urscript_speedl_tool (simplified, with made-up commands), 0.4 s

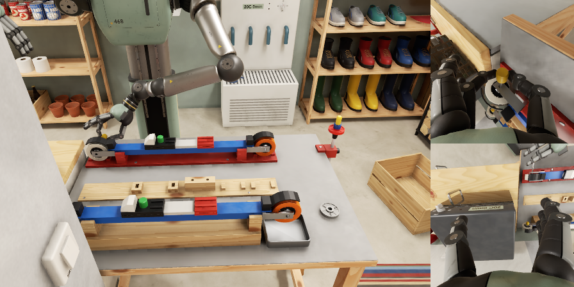R -626 319 911, 0 100 0, 100 0 4, 126, tips 0 -75 145, 23 74 147, 0 74 147, -23 74 147. L -444 716 1032, -63 62 -47, 70 71 0, 13, tips 0 17 143, 23 -78 145, 0 -15 145, -23 -78 145. Base. Camera 768, -1 59 81, 100 2 0

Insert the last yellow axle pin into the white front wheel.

right: speedl(in_tool([0.000, 0.000, 0.000, 0.00, 0.00, 0.00]), a=5)
right: rq_move(0)
right: set_thumb([0.000, 0.000, 0.000])
right: set_index([0.000, 0.000, 0.000])
right: set_middle([0.000, 0.000, 0.000])
right: set_ring([0.000, 0.000, 0.000])
left: speedl(in_tool([-0.032, 0.000, 0.015, 0.00, 0.00, 0.00]), a=5)
left: rq_move(254)
left: set_thumb([0.000, 0.019, 0.020])
left: set_index([0.000, 0.000, 0.000])
left: set_middle([0.000, -0.019, 0.031])
left: set_ring([0.000, 0.000, 0.000])
set_base([0.000, 0.000, 0.000])
